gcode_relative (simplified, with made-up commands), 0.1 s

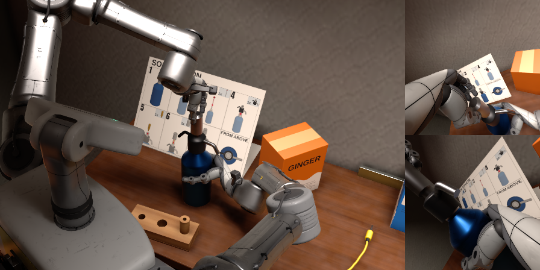R 573 270 127, -59 79 -18, 80 60 0, 71, tips 11 4 133, 25 95 135, 8 89 137, -10 95 132. L 584 256 330, 5 -3 -100, -82 -57 -3, 34, tips 14 -24 134, 27 -76 136, 6 -73 135, -11 -47 60. Base. Camera -215 -567 1212, 54 54 -64, 72 -69 3

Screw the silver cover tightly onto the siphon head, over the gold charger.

T1 G91 G1 X0.0 Y0.0 Z0.0 A0.0 B0.0 C0.0 S56.2
T2 G91 G1 X-2.6 Y0.2 Z11.6 A0.0 B-1.1 C0.0 S53.6
T2 M100 (thumb) -0.7 3.3 0.1
T2 M100 (index) -0.2 -2.5 -0.1
T2 M100 (middle) 0.5 -3.2 0.0
T2 M100 (ring) 0.0 0.9 1.7
